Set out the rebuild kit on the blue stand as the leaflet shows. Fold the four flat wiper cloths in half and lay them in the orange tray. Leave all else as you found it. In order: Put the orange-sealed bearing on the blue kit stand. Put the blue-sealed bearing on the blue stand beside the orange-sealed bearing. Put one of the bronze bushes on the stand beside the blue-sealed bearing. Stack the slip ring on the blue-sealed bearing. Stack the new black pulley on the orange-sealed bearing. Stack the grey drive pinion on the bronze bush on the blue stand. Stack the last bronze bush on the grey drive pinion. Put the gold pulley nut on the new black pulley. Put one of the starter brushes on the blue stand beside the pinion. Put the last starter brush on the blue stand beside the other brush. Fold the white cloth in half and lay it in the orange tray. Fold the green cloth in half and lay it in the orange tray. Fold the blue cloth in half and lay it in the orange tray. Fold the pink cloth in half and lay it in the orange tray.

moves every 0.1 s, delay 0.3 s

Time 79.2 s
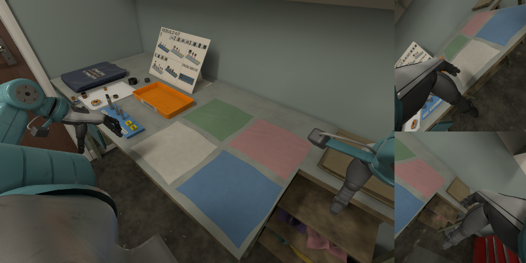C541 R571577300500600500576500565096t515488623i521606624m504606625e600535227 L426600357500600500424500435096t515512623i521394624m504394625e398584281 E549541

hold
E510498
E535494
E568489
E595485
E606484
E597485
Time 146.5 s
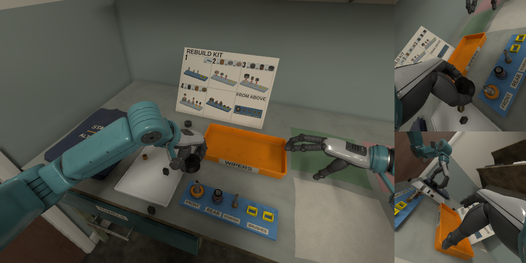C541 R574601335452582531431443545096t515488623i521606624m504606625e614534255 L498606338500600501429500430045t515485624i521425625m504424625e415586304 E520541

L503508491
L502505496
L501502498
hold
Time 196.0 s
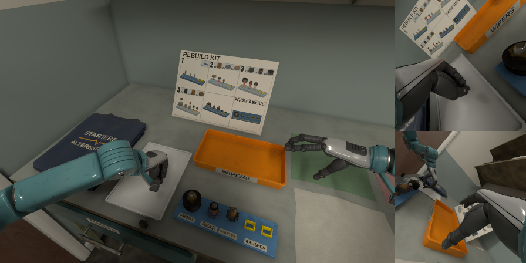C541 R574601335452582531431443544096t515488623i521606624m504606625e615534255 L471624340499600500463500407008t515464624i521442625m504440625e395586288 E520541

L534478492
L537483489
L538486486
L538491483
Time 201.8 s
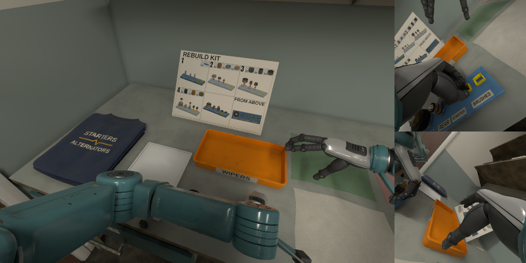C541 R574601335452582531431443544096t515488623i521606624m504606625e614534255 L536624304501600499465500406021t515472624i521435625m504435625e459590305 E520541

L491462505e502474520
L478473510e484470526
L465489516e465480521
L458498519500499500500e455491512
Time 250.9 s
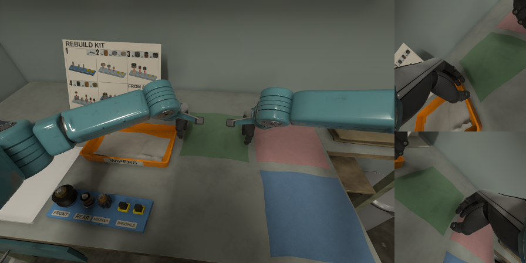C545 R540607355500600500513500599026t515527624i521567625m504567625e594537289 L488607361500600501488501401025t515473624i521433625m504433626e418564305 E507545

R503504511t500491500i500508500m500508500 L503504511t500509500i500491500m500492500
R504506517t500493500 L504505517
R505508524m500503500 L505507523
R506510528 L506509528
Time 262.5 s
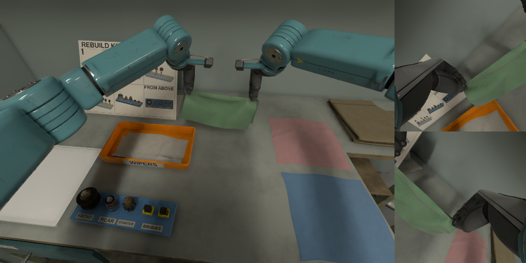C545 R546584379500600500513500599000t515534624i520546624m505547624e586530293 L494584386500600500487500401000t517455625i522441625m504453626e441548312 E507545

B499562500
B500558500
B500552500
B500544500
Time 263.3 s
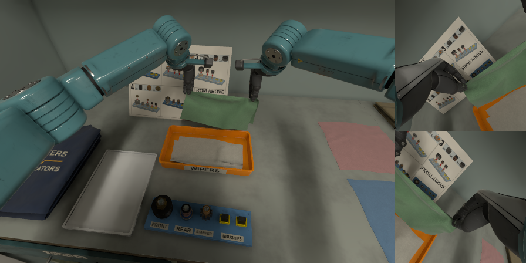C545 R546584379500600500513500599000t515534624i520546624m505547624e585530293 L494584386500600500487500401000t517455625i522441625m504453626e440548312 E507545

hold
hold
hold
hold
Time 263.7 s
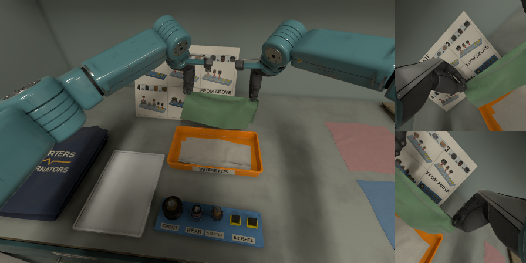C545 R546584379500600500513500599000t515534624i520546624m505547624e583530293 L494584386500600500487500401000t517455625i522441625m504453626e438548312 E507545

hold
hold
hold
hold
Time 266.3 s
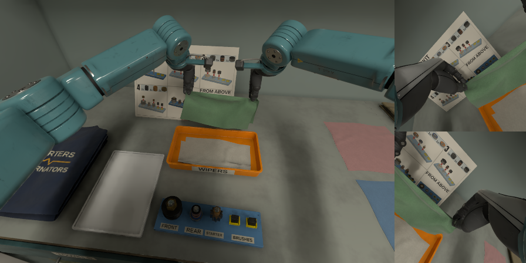C545 R546584379500600500513500599000t515534624i520546624m505547624e583531293 L494584386500600500487500401000t517455625i522441625m504453626e438548312 E507545

R500519510500499500500 L500519509501500500500
R500522505 L499522504
R499522498 L499522497
R499518489 L498519490
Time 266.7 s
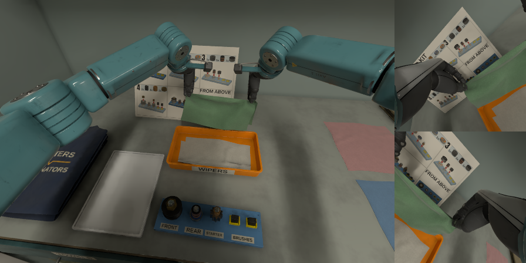C545 R546588381500600500513500599000t515534624i520546624m505547624e579534294 L494588388500600500487499401000t517455625i522441625m504453626e440550312 E507545

R498515483 L498515484
R498513480 L498513480
R498513480 L497512479
R498512480 L497513480
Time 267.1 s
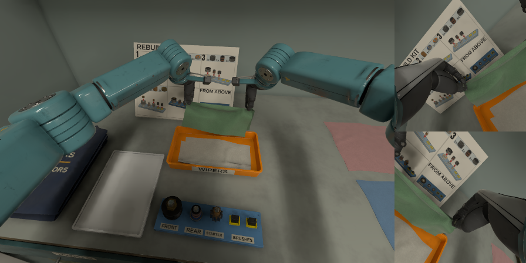C545 R545598381500600500512500599000t515534624i520546624m505547624e580538295 L493598388500600500487500401000t517455625i522441625m504453626e439555311 E507545

R497513480 L497514480
R498514480 L498514480e486507496
R498514480 L498514480
R498513480 L498513481
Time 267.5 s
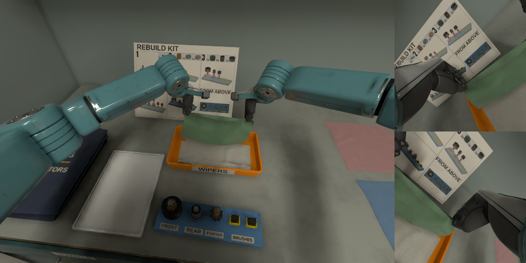C545 R544603373500600501512500599000t515534624i520546624m505547624e586538292 L492603380500600501487501401000t517455625i522441625m504453626e431560310 E507545

R497513481 L497514481
R498514481 L497514481
R498515481 L498514481
R498515481 L498515482
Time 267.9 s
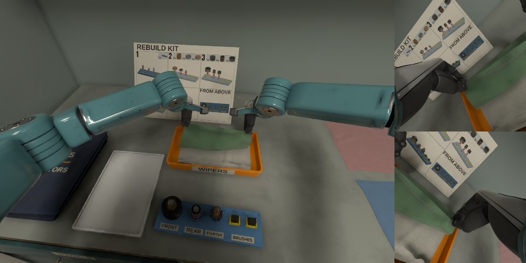C545 R543609365500600500512500599000t515534624i520546624m505547624e591540290 L491609371500600501487501401000t517455625i522441625m504453626e426564307 E507545

R498515482 L498515482
R498515482 L497515482
R498516482 L497516482
R498515484 L498515484
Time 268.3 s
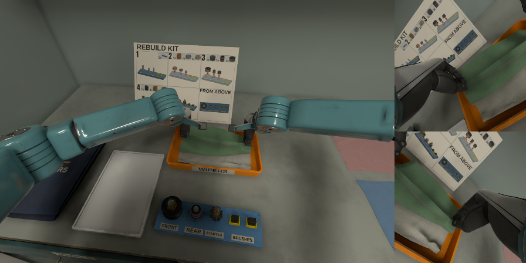C545 R542615357500600500512500599000t515534624i520546624m505547624e594542289 L490615363500600501487501401000t517455625i522441625m504453626e421568305 E507545

R498513487 L498513487
R499511489 L499511489
R499508491 L499509491
R499506494 L500506494
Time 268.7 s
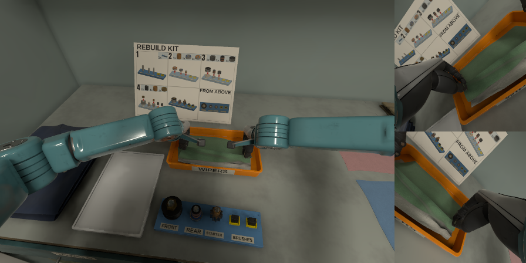C545 R541621349500600500512500599000t515534624i520546624m505547624e596546288 L489621356500600501487501401000t517455625i522441625m504453626e418572302 E507545

R500504497 L499503497
L500501499e499497501
hold
R500500500
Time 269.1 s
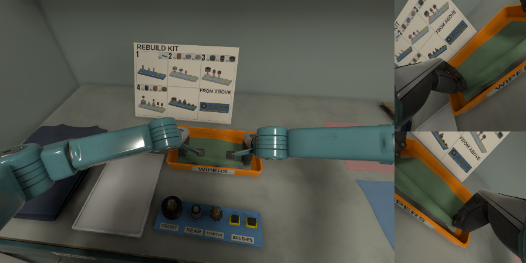C545 R541625345500600500512500599000t515534624i520546624m505547624e597548287 L489625352500600500487500401000t517455625i522441625m504453626e417574300 E507545

hold
hold
R500498501 L500498502
R500496503 L500496504
R501492507 L501493507
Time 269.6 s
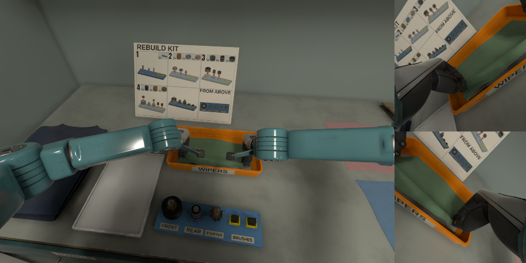C545 R541625345500600500512500599000t515534624i520546624m505547624e597548287 L489625352500600500487500401000t517455625i522441625m504453626e417574300 E507545

R501489510 L501489510
R502484514 L502484514
R502481517 L502481517
R502480519 L502480518
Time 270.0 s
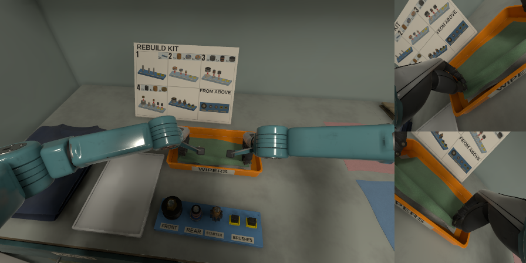C545 R541624346500600500512500599000t515534624i520546624m505547624e596547287 L489624353500600500487500401000t517455625i522441625m504453626e417573301 E507545

R502479519 L502480519
R503480519 L502479519
R503480519 L502480519
R502481520 L502481520
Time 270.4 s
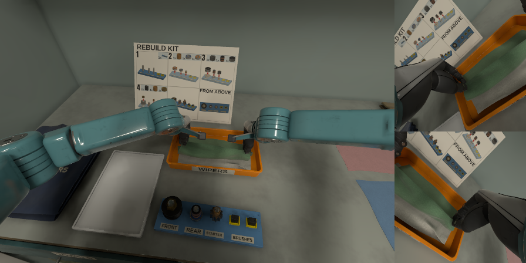C545 R542616353500600500512500599000t515534624i520546624m505547624e595543288 L490617360500600500487500401000t517455625i522441625m504453626e420569304 E507545

R502481520 L503481520
R503481520 L502481520
R503481520 L502481520
R503483521 L502483521e513485507
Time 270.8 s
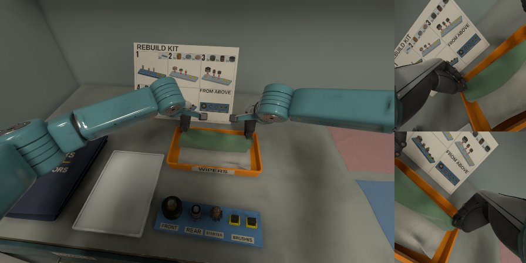C545 R543608362500600500512500599000t515534624i520546624m505547624e593539290 L491608368500600500487500401000t517455625i522441625m504453626e424564307 E507545

R503484522 L503484523
R503487524 L503487524
R503490525 L503490525
R503495526 L503495526
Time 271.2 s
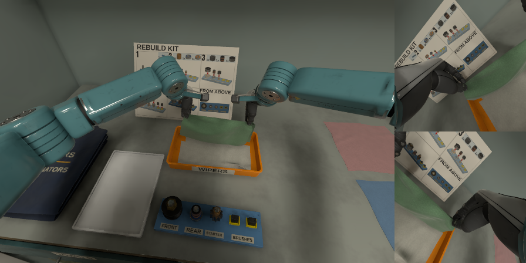C545 R544600370500600500512500599000t515534624i520546624m505547624e589537292 L492600377500600500487500401000t517455625i522441625m504453626e429559310 E507545

R503499526 L503499526
R503507519 L502507519
R502514512 L501513512
R501516506 L500515505
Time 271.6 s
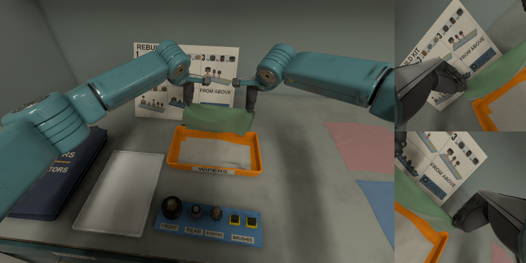C545 R545596381500600500512500599000t515534624i520546624m505547624e580537294 L493596388500600500487500401000t517455625i522441625m504453626e439554311 E507545

R500514502 L500513502
R500509501 L500510501
R501506500 L500507500
L500503500
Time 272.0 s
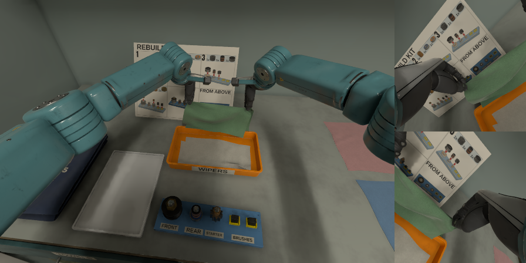C545 R546600386500600500512501599000t515534624i520546624m505547624e573542296 L494600393500600500487500401000t517455625i522441625m504453626e446554311 E507545

hold
hold
hold
hold
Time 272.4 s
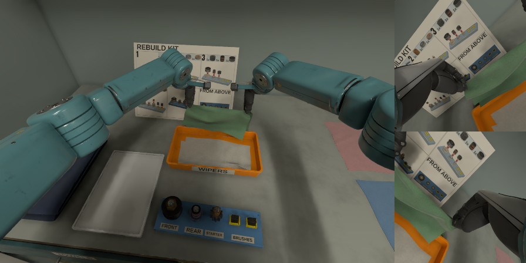C545 R546603387500600500512500599000t515534624i520546624m505547624e572543296 L494603393500600500487500401000t517455625i522441625m504453626e446555311 E507545

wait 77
R501498500501501499500 L500499500
R501497501502501499500 L500497500502500499500
R501494501504500499500 L500494501505500499500
R500491501507500499500 L499492501507500499500
R500488502509500499500 L500488502509500499500
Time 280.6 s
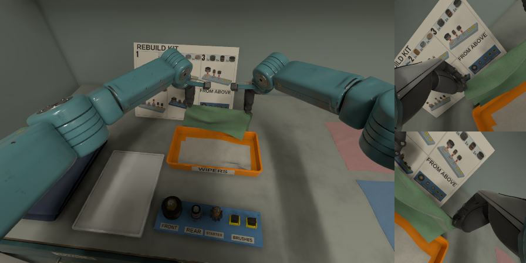C545 R546603387500600501513499599000t515534624i520546624m505547624e573543296 L494603393500600500487500401000t517455624i522441625m504453626e446555311 E507545

R500486502511500499500 L500485502510500499500
R500485502512500499500 L501485501511500498500e484499500
R500485501512500498500 L501485501512500498500
R500485502512500498500 L500486502512500498500
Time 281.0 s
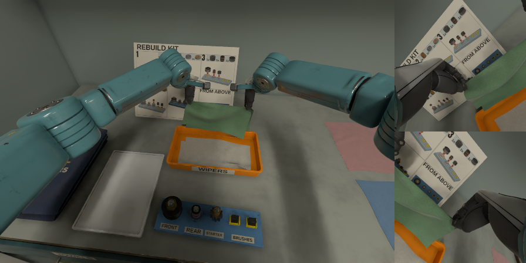C545 R546599388502600510513490599000t515534624i520546624m505547624e577541295 L494599394501599510487510401000t517455624i522441625m504453626e441556311 E507545

R500489502511500499500 L500490502511500499500
R501502502508500499500 L501502502508500499500
R500514501505500499500 L500514502506500499500
R500520501503500500500 L500519501
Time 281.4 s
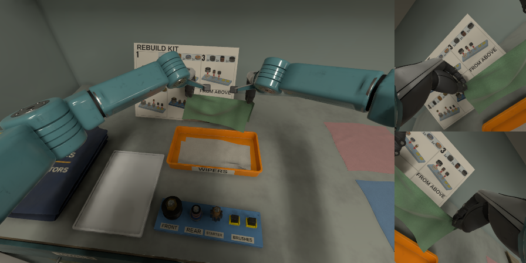C545 R546593389504596527513472595000t515534624i520546624m505547624e582538294 L494593396504596527488527405000t517455625i522441625m504453626e434557311 E507545

R500517501502500500500 L500517501502500500500
R500512500 L500511500
R500507500501500500500 L500507500
hold
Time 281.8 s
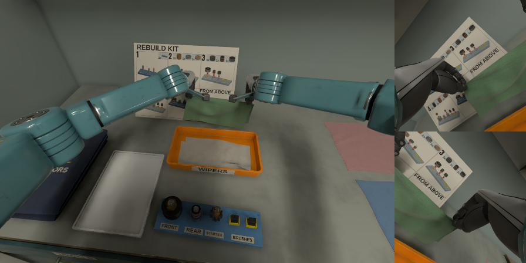C545 R547596390505593536512464592000t515534624i520546624m505547624e584541293 L495597397505593536488536407000t517455625i522441625m504453626e433561309 E507545

hold
hold
hold
hold
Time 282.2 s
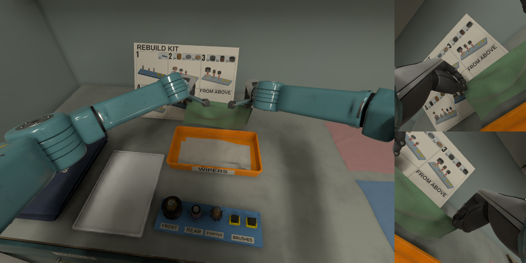C545 R547600390505593537512463592000t515534624i520546624m505547624e583543293 L495600397505593536488537408000t517455625i522441625m504453626e433563309 E507545

hold
hold
hold
hold
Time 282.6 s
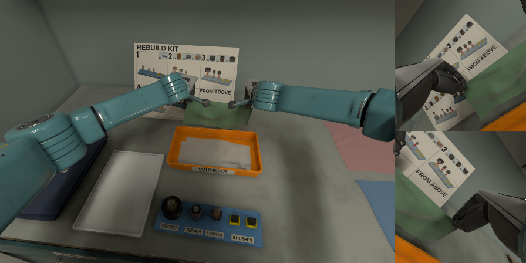C545 R547600390505593537512463592000t515534624i520546624m505547624e583543293 L495600397505593536488537408000t517455625i522441625m504453626e433563309 E507545

hold
hold
hold
hold
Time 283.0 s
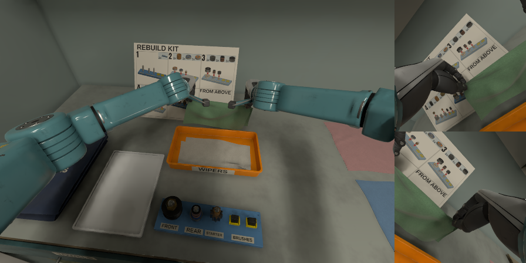C545 R547600390505593537512463592000t515534624i520546624m505547624e583543293 L495600397505593536488537408000t517455625i522441625m504453626e433563309 E507545

hold
hold
hold
hold
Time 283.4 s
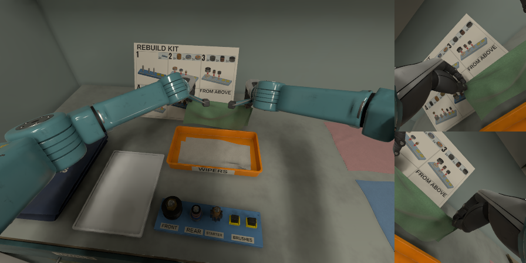C545 R547600390505593537512463592000t515534624i520546624m505547624e583543293 L495600397505593536488537408000t517455625i522441625m504453626e433563309 E507545

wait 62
R500501499 L499502498
R500503497 L499504496
R500507493 L499507494
R499510490499499500500 L499509491
R499513486 L498512486499499500500
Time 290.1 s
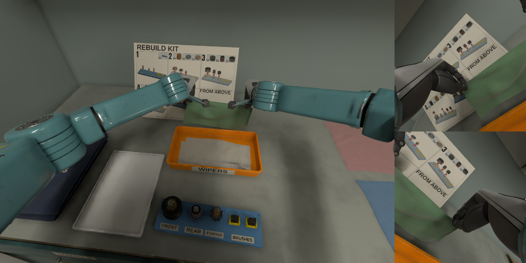C545 R547600390505593537512463592000t515534624i520546624m505547624e583543293 L494601396505593536488537408000t517455624i522441625m504453626e433563309 E507545

R498514483498499500500 L498514482
R498514481498500500500 L498515480498500501500e488507496
R498513479497500500500e508500497 L498513480498500501500e488505496
R497512478497500500500e508499497 L497511479497500500500
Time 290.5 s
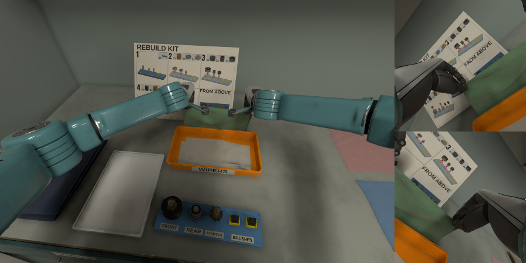C545 R546605385505593536512463592000t515534624i520546624m505547624e586545292 L494605392505593536489536407000t517455624i522441625m504453626e431566307 E507545

R497510478497500500500e508500496 L497511478497500500500
R498511478497500500500e508502496 L497511478497500500500
R498510478497500501500 L498511478497500501500
R498510478496500501500 L497510479496500501500
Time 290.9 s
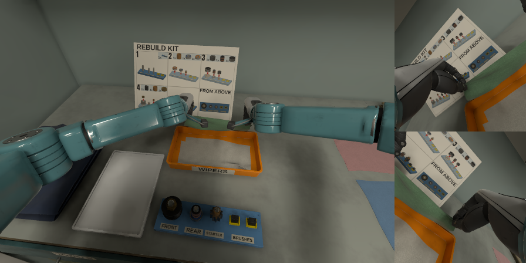C545 R545610376505594533512467594000t515534624i520546624m505547624e590545291 L493610383504594533489533406000t517455624i522441625m504453626e426569305 E507545

R497510479495500501500 L498510479495500501500
R497510479494500500500 L497510479494500501500
R498510479494500500500 L497510478494500500500
R498510479494500501500 L498510478494500500500
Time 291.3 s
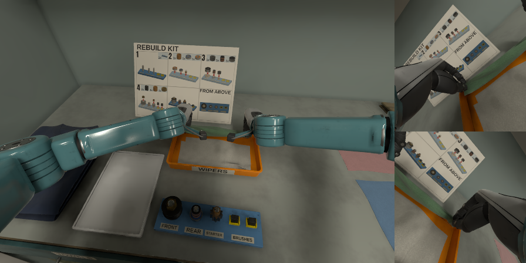C545 R544614367503596528512472595000t515534624i520546624m505546624e593546289 L492615373503596529488529405000t517455624i522441625m504453626e421572303 E507545

R498511478494500501500 L498510479494500501500
R498511479493500501500 L498511479493500501500e495500499
R497511480492500500500 L497512480492500501500
R497510483492500500500 L498510483492500501500
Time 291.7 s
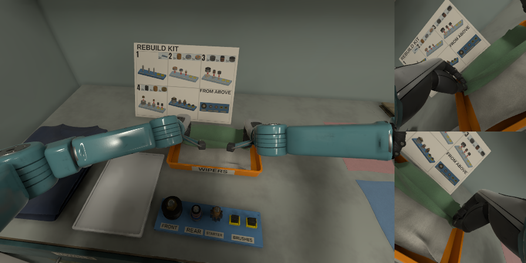C545 R543618358503598521512479597000t515534624i520546624m505546624e595547288 L491618365503598522488522403000t517455624i522441625m504453626e418574301 E507545

R498509485493500501500 L498509485493500501500
R499508488494500501500 L499507488494500501500
R499506491495500501500 L499506491495500501500
R499504494497500500500 L499504495
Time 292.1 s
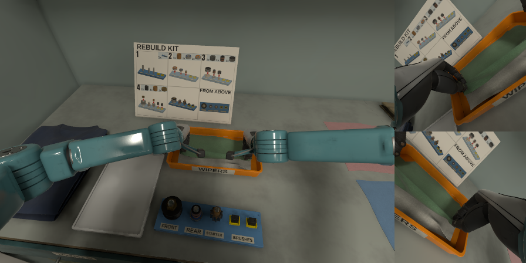C545 R541623349502600510512490599000t515534624i520546624m505546624e597547287 L490623355502599510488510401000t517455624i522441625m504453626e417574300 E507545

R500502496498500500500 L499502497498500500500
hold
L500500500
hold
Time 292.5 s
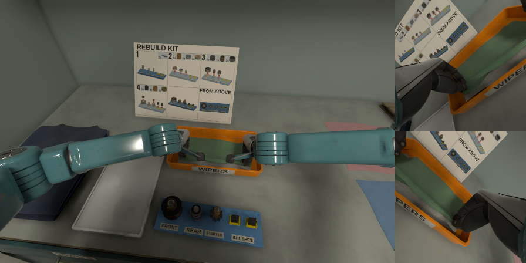C545 R541625345501600504512496599000t515534624i520546624m505547624e597548287 L489626352501600504488504401000t517455624i522441625m504453626e416575300 E507545

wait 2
Rt501508498i500496499m500501500 Lt499492497i499503499m500502498
Rt501502499i501506501m499509501 Lt498503500i499499500m500493500
Rt500495500i501517501m499517501 Lt498514500i500494500m500484500
Rt500492501i500516501m500517501 Lt498519500i500493500m500486500
Rt500492501i500517500m500512501 Lt498517500m500486500
Ri500509500 Lt499509500
